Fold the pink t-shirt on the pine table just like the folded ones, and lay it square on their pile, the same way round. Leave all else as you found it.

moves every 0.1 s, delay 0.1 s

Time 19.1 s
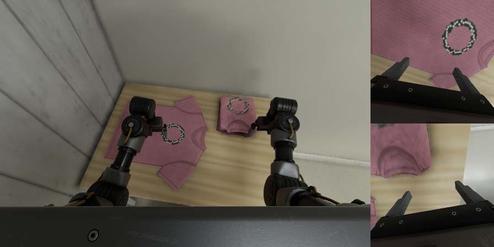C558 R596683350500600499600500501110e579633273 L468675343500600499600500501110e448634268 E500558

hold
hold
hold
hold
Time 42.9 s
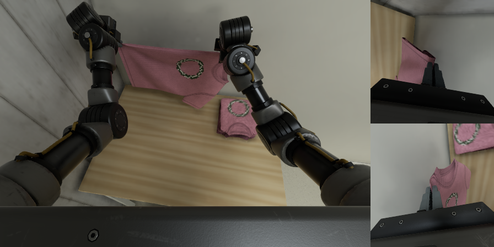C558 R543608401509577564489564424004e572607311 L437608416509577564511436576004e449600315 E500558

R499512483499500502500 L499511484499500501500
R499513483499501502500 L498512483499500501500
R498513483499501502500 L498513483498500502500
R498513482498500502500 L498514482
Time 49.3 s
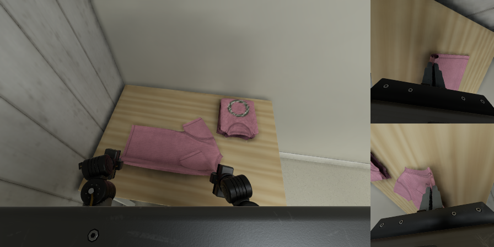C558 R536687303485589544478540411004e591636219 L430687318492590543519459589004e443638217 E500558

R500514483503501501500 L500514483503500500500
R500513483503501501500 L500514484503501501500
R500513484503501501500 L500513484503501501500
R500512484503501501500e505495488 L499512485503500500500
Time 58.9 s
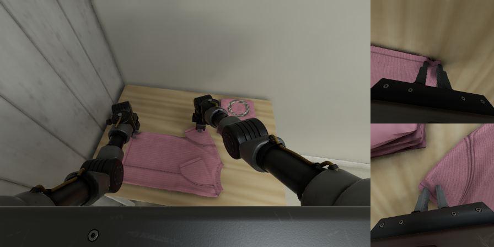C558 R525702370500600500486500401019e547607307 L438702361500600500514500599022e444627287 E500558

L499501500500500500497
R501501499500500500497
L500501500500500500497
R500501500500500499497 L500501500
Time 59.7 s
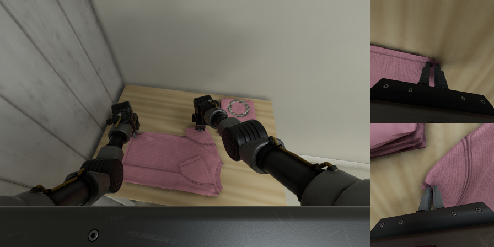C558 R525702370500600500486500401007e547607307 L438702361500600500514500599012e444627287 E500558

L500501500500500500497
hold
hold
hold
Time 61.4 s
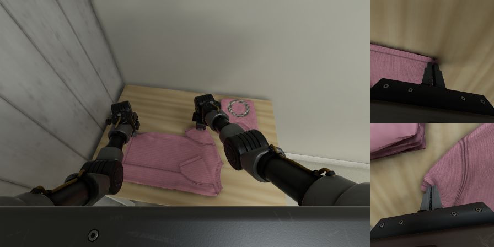C558 R525699369499600501485501401002e548613301 L438701360500600501514499599004e444628285 E500558

R500479494503500502500 L499490498503500501500
R499479493503500502500 L499491497503500501500
R499479491503500502500 L500492497503501500500
R498479490503500502500 L500492497503500500500
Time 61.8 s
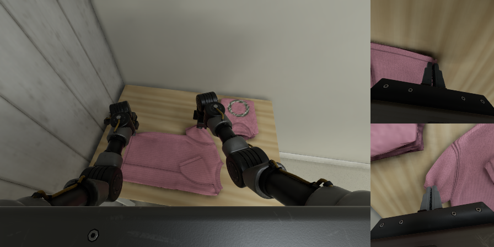C558 R525690367496600506485505401002e551622292 L438697360499600506514495599004e443630281 E500558

R498478487503500502500 L499492495504500500500
R498478483504500502500 L499492494504500501500
R498480480504500502500 L499493492504500501500
R497482479504501502500 L499493493505500501500
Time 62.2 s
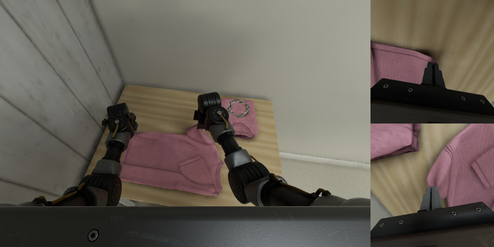C558 R524681361493599511485510402002e552628283 L438694358498599511514489598004e443633276 E500558

R496484478505501502500 L499494492505500500500
R496487476505501502500 L499495492505500500500
R496489474505500502500 L499495491505500500500
R496490472505500503500 L499496490505501501500
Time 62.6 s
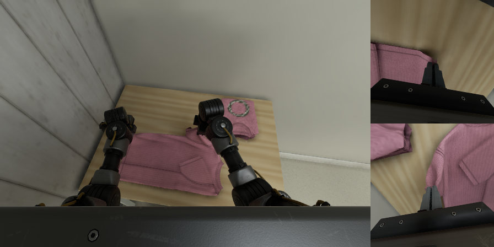C558 R523676353490598517484515403002e555633272 L437692355498598517514483598004e443635269 E500558

R496491471505501503500 L498496489506501501500
R496494471505501502500 L498497489506500501500
R495497471505501502500 L498499490506500500500
R496500471505501502500 L499500490506501500500
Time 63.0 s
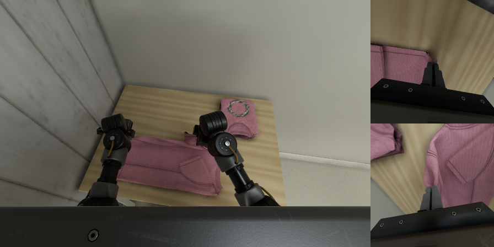C558 R521672340487596525482523404002e560638260 L437690350497597526515475596004e443638260 E500558

R496503471505501502500 L499501490506501500500
R496505472506501502500 L499501490506500501500
R496508472506501503500 L499502490506500501500
R496509473506501503500 L499503490506500500500
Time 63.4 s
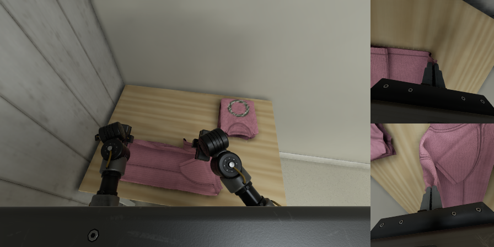C558 R519673328485593533480530407002e571640250 L436690346497594534516467593004e445639252 E500558

R495510475506501502500 L499503491507501500500
R496511477506501502500e548491517 L498503491507501500500
R496513478505501503500e544487526 L499504492506501501500
R496516479505501503500e534486530 L499505493506500501500
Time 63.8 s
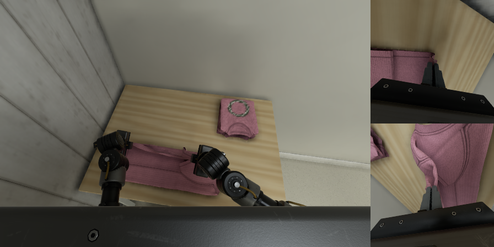C558 R517677319483590541477537410002e589638252 L436691343497591542517459590004e451640244 E500558

R497518481505501502500e519489526 L499506494506500500500
R498520482505501502500e506495514 L498507493506500500500e506499485
R498519485505501502500e497501499 L499506495506501500500e500500486
R499519488506501502500e493505488 L499506495506501500500e497500486
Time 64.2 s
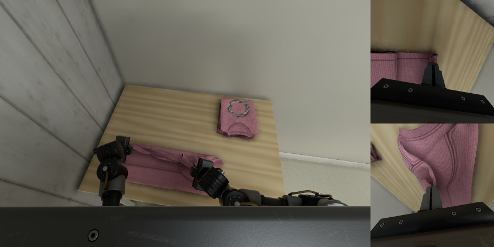C558 R516685310480585548474543414002e599633262 L435694339496587550518451586004e455639237 E500558

R499519490505502502500 L499506496506501500500e499500488
R499519492505502501500 L500507497506501500500
R499519494505501501500 L500506498506501500500
R499517495504501501500 L500506498505500500500
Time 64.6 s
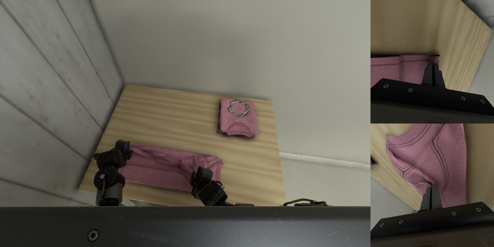C558 R516693306480581555471549418002e596635257 L435697338497582557519444581004e454639232 E500558

R499511497503501501500 L500504498
L501501499501500500500
hold
L500500501
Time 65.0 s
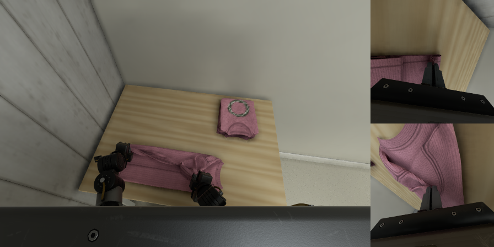C558 R516697305479579558470551420002e595636254 L435698337497580560519442579004e455639230 E500558

hold
Re499501493
Re495504478
Re491506465
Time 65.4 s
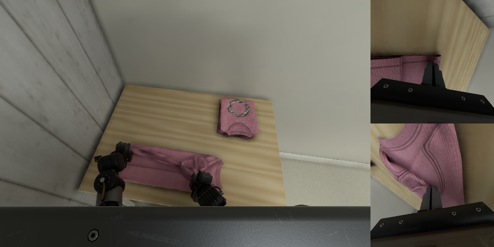C558 R516697305479579558470551420002e595636253 L435698337497580560519442579004e454639230 E500558

Re488506460
Re485504460
Re481503460
Re478501461
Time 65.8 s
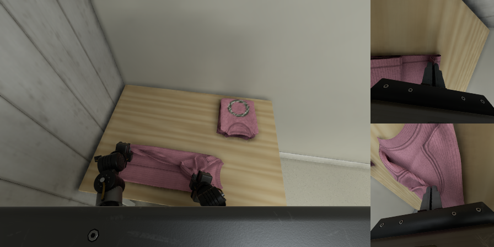C558 R516697305479579558470551419002e590638238 L435698338497580560519442579004e454639231 E500558

R500500500e476500462
Re473498464
Re470497466
Re467495468
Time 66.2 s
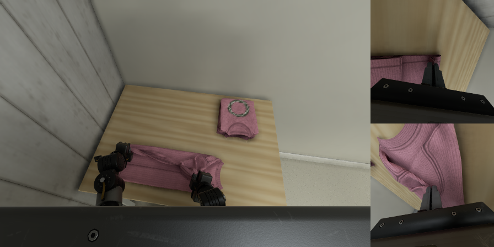C558 R516697305479579558470551419002e580638223 L435698338497580560519442579004e454639230 E500558

Re465493470
R500500500500500500522e465492474 L500500500500500500520
R500499500e477494484 L500499500
R501497500 L499498499
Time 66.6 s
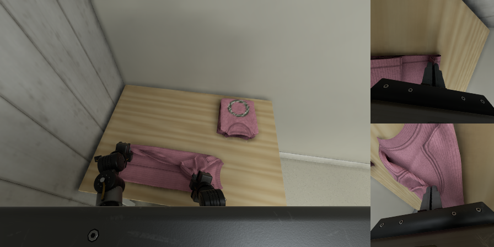C558 R516697305479579558470551419002e566636210 L435698338497580560519442579004e455639230 E500558

R501497500 L500497499
R501497499 L500497499
R500497494 L501497496499500500500
R500496489499500500500 L500497491
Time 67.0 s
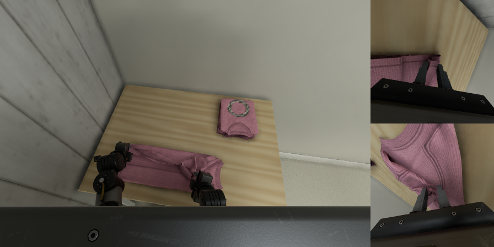C558 R516696304479579558470551419024e564635208 L435697337497580560519442579024e454639230 E500558

R500495486498500500500 L499496489499500500500
R500494485497499501500 L499494488499500500500
R501494485 L500493488498500500500e497499489
R502493486497499500500 L500493487497500500500e493500487
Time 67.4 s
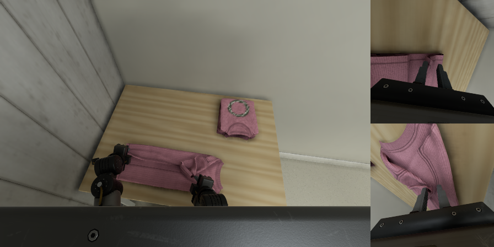C558 R516694300478580556470549418024e565634204 L435695333497581559519443580024e455639227 E500558

R502491487496499499500 L499492487497499500500e488500488
R501490487494498499500 L499490487496499500500e491500491
R502489488494498499500 L500489487494500500500
R504488489494498499500 L500488488494500500500
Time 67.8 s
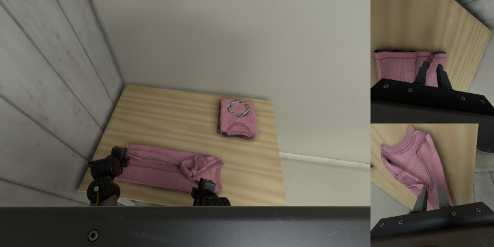C558 R517690293478584550473543414024e565632201 L435691327497584554519447583024e452638222 E500558

R505487490493498499500 L500487489495499500500
R505487490493498499500 L500487489495499500500
R504487492494498499500 L500487490495500500500
R504487493495499498500 L499487491495500499500
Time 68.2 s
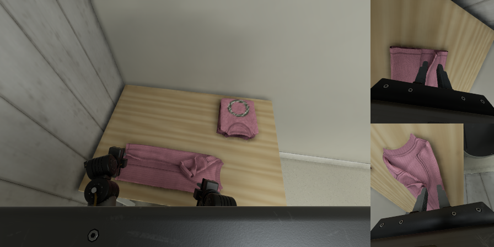C558 R519684289478588541476536410024e562631199 L434685322496588548518454587024e451638220 E500558

R505487495495499498500 L499487492495499499500
R505489495495499499500e480501511 L499488493496499500500
R502493497e488501509 L500493496
L500498499499500500500
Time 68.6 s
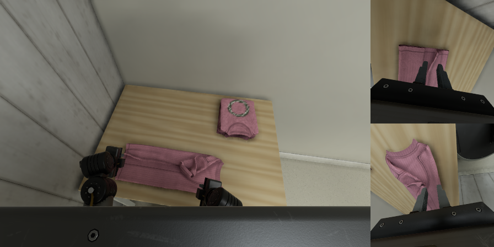C558 R521679287478591535478530407024e556632201 L434680319496591542517459590024e446638219 E500558

hold
R502501500
hold
Re506504506
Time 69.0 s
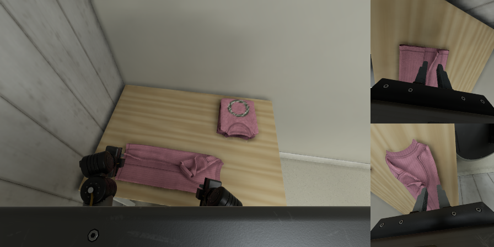C558 R521679286478591535478530407024e555632202 L434680319496591542517459590024e445638220 E500558

Re520509515
R500500501e530512522
Re533511527
Re531510529
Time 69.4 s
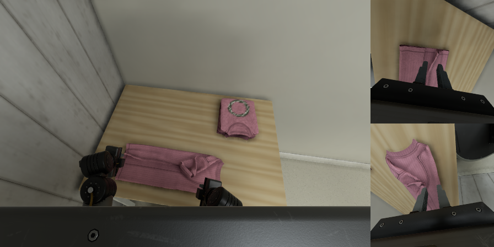C558 R521679287479591535478530407024e562635207 L434680319497591542517459590024e445639220 E500558

R500501501499499500503e527509530
R501501510497498500500e510507527
R502502520496497500500e497506530
R503502527494497501500e510507545
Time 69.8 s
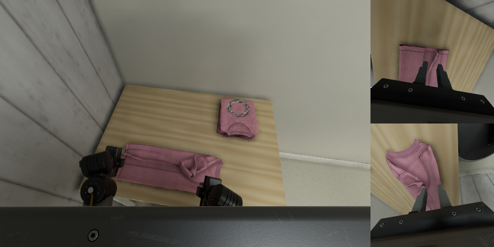C558 R521679289478592533479528406027e571638219 L434680319496591542517459590024e445639220 E500558

R504502529494497501500e513505540 L500500500
R506502525494496500500e503502524
R504502518494495500500e492501510
R501501511496491499500e492500503
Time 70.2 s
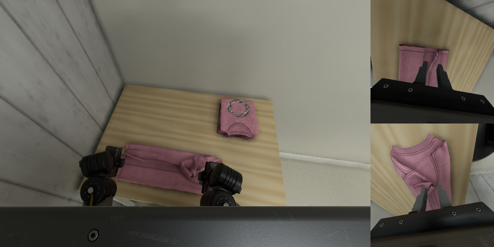C558 R522680299476594524484520403027e573640232 L434680319496591542517459590024e444638219 E500558

R500501506499487497500e494500500
R500502504500484496500e496500501
R500503505500484496500e497501504
R500503505500483497500e498501507
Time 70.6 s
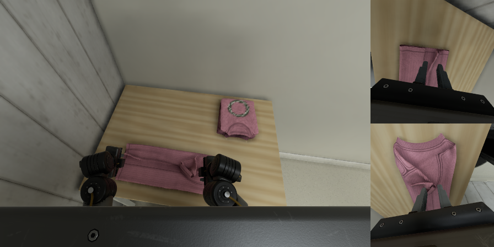C558 R523681303477596517503518402027e571640234 L434681319496591542517459590024e445638220 E500558

R500502504501483497500e499501508
R499502503501482496500e499500508
R499503503500482496500
R499503504500482496500
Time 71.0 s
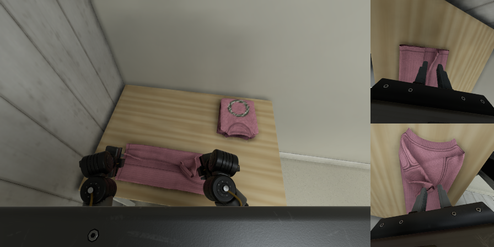C558 R523682304478597512529518406027e571640237 L434680319496591542517459590024e445639220 E500558

R498503504500482496500
R498503503501482495500
R498503503500482495500
R498503502500482496500
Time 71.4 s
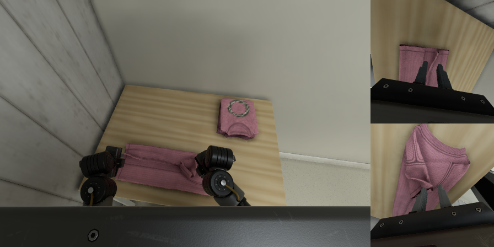C558 R522684306482598507550516415027e570640241 L434680319496591542517459590024e445638219 E500558

R497502502500482496500
R497502502500482496500
R497503503500482496500
R496503502500483497500
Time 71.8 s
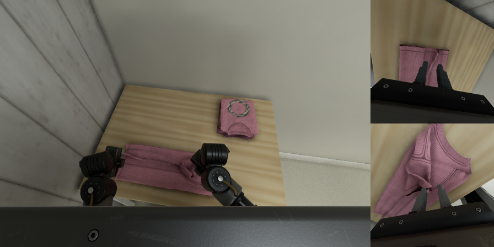C558 R521685307487599503574511434027e570640246 L434680319496591542517459590024e445638220 E500558

R496502502501483497500
R496503501501484496500
R497503501500484496500
R497502501500485496500
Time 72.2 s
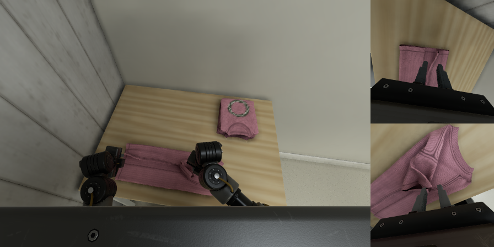C558 R519686308492600501588507453027e569640249 L434680319496591542517459590024e445638220 E500558

R496502501500486497500
R496503501500486497500
R496502500500486497500
R497502500500487497500
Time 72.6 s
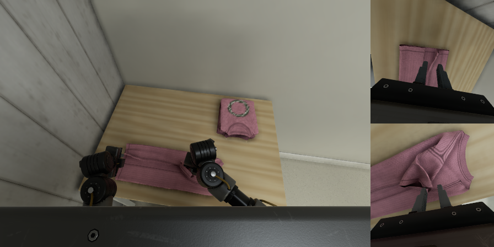C558 R517687308497600500596503473027e569640251 L434680319496591542517459590024e445638219 E500558

R497502501500489498500
R498501501500493499500
R499500500
hold
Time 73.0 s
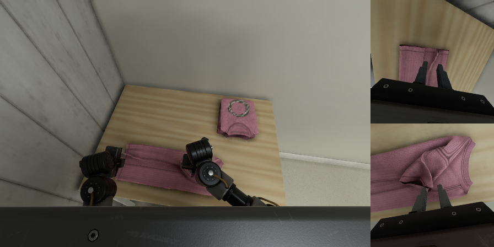C558 R516688308500600500599500486027e568639253 L434680319496591542517459590024e445638219 E500558

hold
R501505500
R501510501
R501513502
R501514502
